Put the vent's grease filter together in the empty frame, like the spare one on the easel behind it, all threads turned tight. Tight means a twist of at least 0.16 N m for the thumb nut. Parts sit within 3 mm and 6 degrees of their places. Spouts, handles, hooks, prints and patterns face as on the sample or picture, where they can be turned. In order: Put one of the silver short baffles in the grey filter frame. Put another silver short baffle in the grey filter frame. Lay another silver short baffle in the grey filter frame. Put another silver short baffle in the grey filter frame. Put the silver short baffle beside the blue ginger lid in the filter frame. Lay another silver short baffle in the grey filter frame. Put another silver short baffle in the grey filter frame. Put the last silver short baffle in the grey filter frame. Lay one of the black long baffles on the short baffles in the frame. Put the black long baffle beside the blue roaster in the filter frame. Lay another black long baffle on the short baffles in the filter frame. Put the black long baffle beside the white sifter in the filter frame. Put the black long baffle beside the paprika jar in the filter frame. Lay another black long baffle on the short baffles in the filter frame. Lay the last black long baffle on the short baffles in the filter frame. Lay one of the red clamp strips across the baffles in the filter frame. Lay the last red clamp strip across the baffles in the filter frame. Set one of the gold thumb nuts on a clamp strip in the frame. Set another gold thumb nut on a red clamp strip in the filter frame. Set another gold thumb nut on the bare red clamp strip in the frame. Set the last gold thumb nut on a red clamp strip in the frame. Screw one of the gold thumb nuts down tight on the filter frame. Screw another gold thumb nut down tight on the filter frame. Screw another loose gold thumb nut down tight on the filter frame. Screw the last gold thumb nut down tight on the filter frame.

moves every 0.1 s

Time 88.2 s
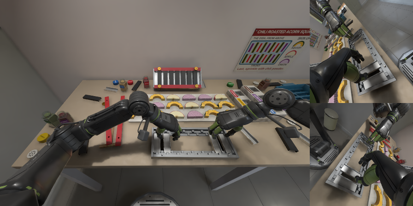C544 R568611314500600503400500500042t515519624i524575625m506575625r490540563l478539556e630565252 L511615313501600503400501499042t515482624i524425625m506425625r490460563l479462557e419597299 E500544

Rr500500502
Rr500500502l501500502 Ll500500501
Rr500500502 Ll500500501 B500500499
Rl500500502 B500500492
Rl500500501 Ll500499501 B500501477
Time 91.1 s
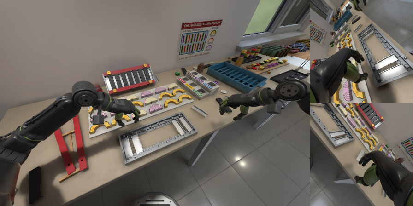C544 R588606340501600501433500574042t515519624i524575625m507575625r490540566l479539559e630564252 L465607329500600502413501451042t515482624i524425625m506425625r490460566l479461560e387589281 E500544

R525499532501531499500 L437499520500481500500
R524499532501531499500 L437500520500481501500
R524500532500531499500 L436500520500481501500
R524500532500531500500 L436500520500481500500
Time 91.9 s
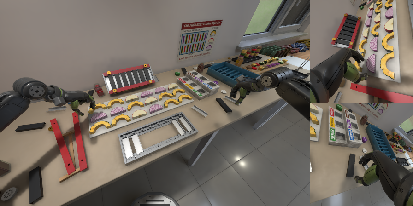C544 R611607369500600499521501598042t515519624i524575625m507575625r490540566l479539559e623569270 L409607347500600501454501411042t515482624i524425625m506425625r490460566l479461560e370577258 E500544

R524503532501531499500 L437500519500480500500
R524506531501531499500 L436500519500481501500
R523509529500529499500 L438499519500481501500
R520513526500525499500 L438499519500481501500
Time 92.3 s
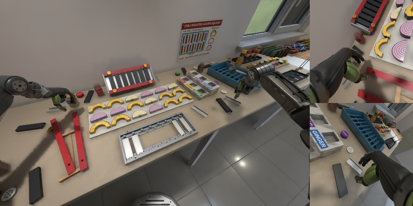C544 R622610382499600500561501579042t515519624i524575625m507575625r490540566l479539559e613571285 L381607355500600500483500402042t515482624i524425625m506425625r490460566l479461560e370575258 E500544

R516515521500520499500 L438500520500481501500
R510516512500512499500 L439502519500481501500
R504514504501505499500 L443505517500482501500
R501509499 L454512514500486501500
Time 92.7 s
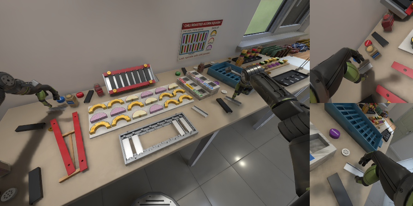C544 R625617387500600500573500568042t515519624i524575625m507575625r490540566l479539559e605572293 L354609363501600500510500401042t515482624i524425625m506425625r490460566l479461560e374576266 E500544

R501503498 L467518510500489501500
L483519506501494501500
L494515502501498501500
L500509500
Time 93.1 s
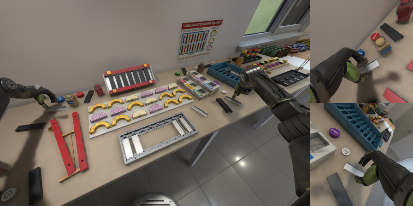C544 R625617387500600500573500568042t515519624i524575625m507575625r490540566l479539559e605573293 L347617366501600500518500402042t515482624i524425625m506425625r490460566l479461560e377578272 E500544

hold
hold
hold
L501499499
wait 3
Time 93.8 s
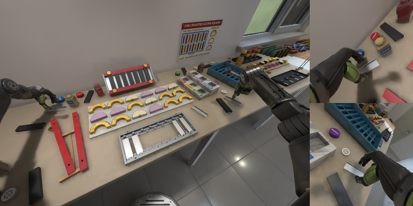C544 R625617387500600500573500568042t515519624i524575625m507575625r490540566l479539559e605573293 L347617366500600500518500402042t515482624i524425625m506425625r490460566l479461560e377578272 E500544

L502498499
R501500498
hold
hold
hold
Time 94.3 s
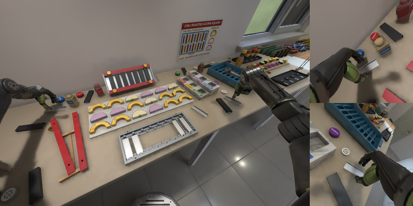C544 R625617387500600500573500568042t515519624i524575625m507575625r490540566l479539559e605573293 L348617366500600500518500402042t515482624i524425625m506425625r490460566l479461560e377578272 E500544

R502505499 L500505500500499500500
R503512500499500500500 L499511502
R503515500 L500514502500499500500
R501514499t500505500i500496500m500495500 L500512501t500495500i499505500m500505500
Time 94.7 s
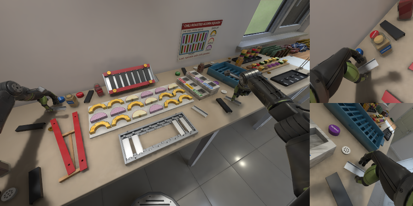C544 R626622387500600499573501568042t515519624i524575625m507575625r490540566l479539559e604574294 L347622367500600500519500402042t515482624i524425625m506425625r490460566l479461560e378580273 E500544

R501512498 L500510499
R501509498i500496500m500495500 L501508499i500506500m500505500
R500505498t500504500i500496500m500495500 L501505499t500497500i500505500m500505500
R500501499i500496500m500495500 Lt500497500i500505500m500505500
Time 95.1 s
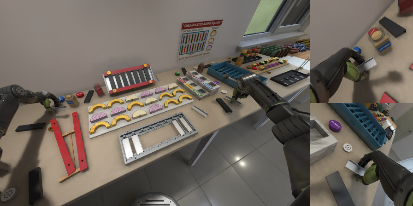C544 R626626387500600499573501568031t515524624i524570625m507569625r490540566l479539559e603576293 L347626367500600500519500402030t515477624i524431626m506431625r490460566l479461560e379581273 E500544

Rt500501500i500496500m500498500 Lt499500500i500506500m500505500
Rt500499500i500496500m500501500 Lt500497499i500502499m500501499
Rt500505499i500499500m500498499 Lt501491498i499503499m500502499r500500498l500500498
Rt501512497i499498499m500495498r500500497l500501498 Lt502484496i499504498m500504498r500500497
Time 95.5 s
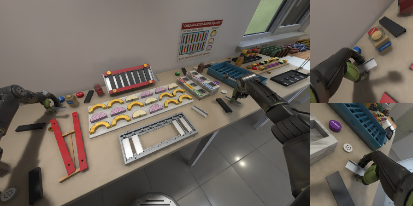C544 R626626387500600499573501568030t515523624i524567625m507568625r490540566l479539559e603576293 L347626367500600500519500402028t515477624i524434625m506433625r490460565l479461559e379581274 E500544

R500497498t502517496i499496498m499493497l501500497 L501497498t501485497i499506498m500505498r500500497l501500497
R497487497500498500500t501514497i499494499m499493498r500500497l501501497 L504485497i499507498m500506498r500500497
R493476495500494500500i499493499r500500497l501501498e512490492 L510472496500502500500i499508498r500500497l501499498e493489493
R479472488501484500500r500500497l500500498 L527466489500508500500r500500497l500500498
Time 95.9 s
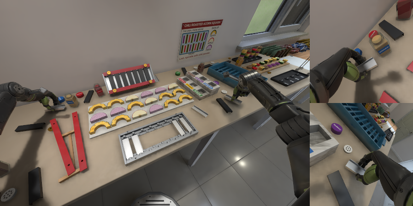C544 R625621386500600499570500571027t515526624i523568625m506567625r490540562l479540556e606574291 L349620367500600500518500402027t515475624i523433625m507433625r490460561l479460556e377579271 E500544

R466475480500474501500r500500497l500500498 L545468481500514500500r500500497l500500498
R460483476500470501500 L556473476500517500500
R459489477500469501500r500501497l500501498 L561480475500518499500r500499497l500499498
R458494478499468501500 L563486476500519499500
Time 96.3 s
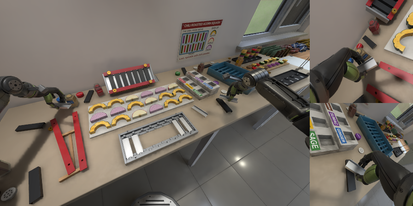C544 R608613378501600500535499594027t515525624i523568625m506567625r490541559l479540553e616573280 L372609358499600500494500400027t515475624i523433625m507433625r490460558l479460553e370575260 E500544

R458496478499468501500 L562490476500519499500
R458497478500468501500i500494498r500501498l500501498 L563492476500519499500m499507498r499499499l500499498
R459499478500469501500 L562494475500518499500
R459499478500469502500 L563496475500519499500
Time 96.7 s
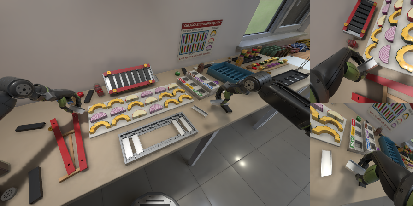C544 R590612368501600500488500599027t515525624i524568625m506567625r490542556l478542551e620573274 L399606347499600501467500406027t515475624i523433625m506433625r490458556l478459551e368574254 E500544

R459499478499469502500t500513497r499501499e502498497 L563498475499519499500m500506498r500498499
R459499478499469501500 L564499475499519499500
R459499479500468501500 L563499475500519499500e507509514
R458499478500468501500 L563501475500519499500
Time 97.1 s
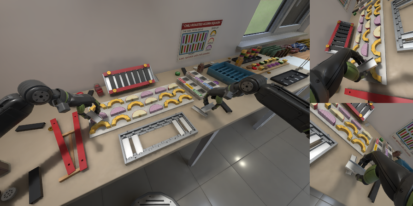C544 R572613359500600500443500582027t515525624i524568625m506567625r490542556l478542551e621573273 L427606336499600500441500419027t515475624i523434625m506433625r490457556l478458551e370577258 E500544

R459498478500469501500 L562501475500519499500
R458499477500469501500 L562502475500519499500
R459499478500469501500 L559503476500517499500
R459499478499469501500 L551504479500515499500
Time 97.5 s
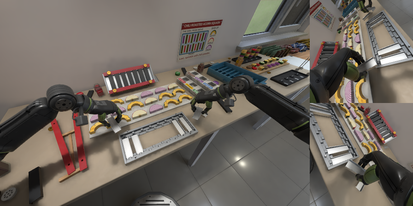C544 R554613349500600500412500547027t515525624i524568625m506567625r490542556l478542551e617576278 L453608326499600500421500438027t515475624i523434625m506433625r490457556l478458551e377585269 E500544

R459499478499469501500 L542505483500513500500
R459499478500469500500 L528506488500509500500
R458500477500469500500 L517505492500505499500
R459502478500470501500 L507503495
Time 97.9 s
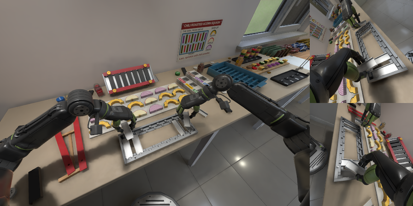C544 R535613340500600500400500501027t515525624i524568625m506567625r490542556l478542551e607579288 L467610321499600500413500450027t515475624i523434625m506433625r490457556l478458551e384590276 E500544

R461504479500472501500
R467506482499475500500e474504520
R474508485499480500500e478503516
R484510491500488500500
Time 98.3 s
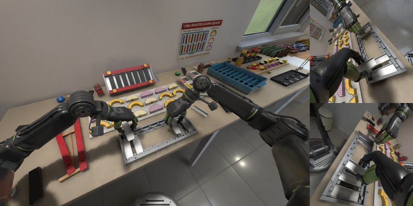C544 R521616332500600499407500464027t515525624i524568625m506567625r490542556l478542551e597582296 L467611320500600500413500450027t515475624i523434625m506433625r490457556l478458551e385591276 E500544

R493511495500495500500
R499507498
R500503499
R500500499
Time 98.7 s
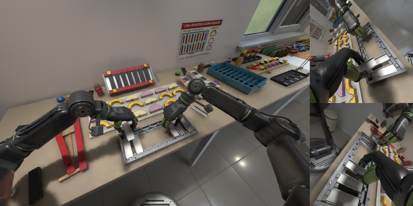C544 R519620331500600499408500460027t515525624i524568625m506567625r490542556l478542551e595584297 L467611320500600500413500450027t515475624i523434625m506433625r490457556l478458551e384590276 E500544

hold
hold
hold
R499501500499498499500
R498504501498497499500
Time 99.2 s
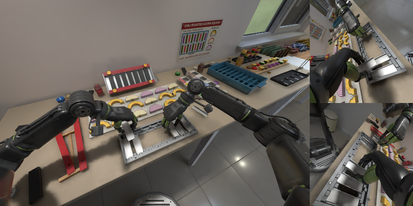C544 R518620331501600499409500459027t515525624i524568625m506567625r490542556l478542551e594584297 L467611320500600500413500450027t515475624i523434625m506433625r490457556l478458551e384590276 E500544

R498507500498498499500
R500509499
R500506501
R500502501
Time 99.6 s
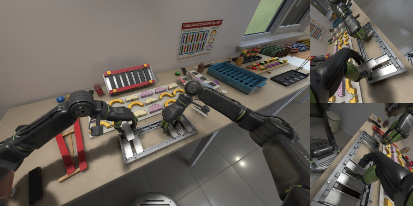C544 R518623332502600497410500457027t515525624i524568625m506567625r490542556l478542551e592585298 L467611320500600500413500450027t515475624i523434625m506433625r490457556l478458551e385590276 E500544

R500502499503500501500
R501503498506500503500
R501502497506500503500 Li500507499
R501502497
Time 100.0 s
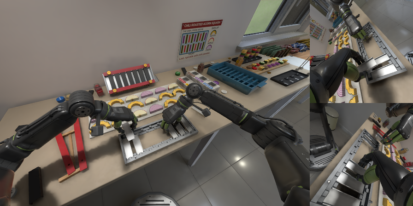C544 R518625332499600503410500457027t515525624i524568625m506567625r490542556l478542551e595586296 L467611320500600500413500450027t515475624i524433625m506433625r490457556l478458551e384590276 E500544

hold
L500499500
hold
hold
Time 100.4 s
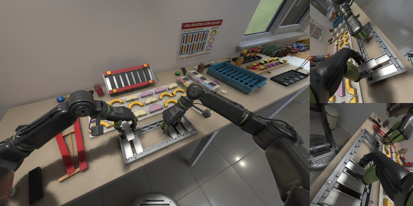C544 R518625332498600503410500457027t515525624i524568625m506567625r490542556l478542551e595586295 L467611320500600500413500450027t515475624i524434626m506433625r490457556l478458551e385590276 E500544

Rt501510498i499495499m500494498 L510495497500502500500
R499499498t500503500i500498500m500498500 L522493495500503500500
R499498499t500499500i500501500m500501500 L536497494500505501500
R500494499t500497500i500503500m500504500 L543504493500506501500
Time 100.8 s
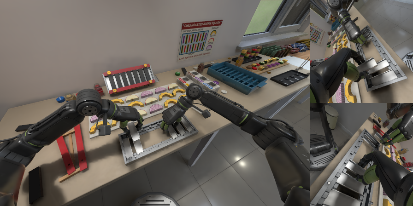C544 R518625332499600503410500457029t515523625i524568625m506568626r490542556l478542551e595586296 L476610319500600500411500454027t515475624i524434626m506433625r490457556l478458551e391592283 E500544

R501482499i500503500 L536513494500505500500
R506472499500503500500t500501500i500501500m500501500 L523520495500503500500
R525471498500512500500t500496500i500504500m500505500r500498503l500499501 L510519496
R544476498501522500500i500504500r500498506l501498505 L502514498
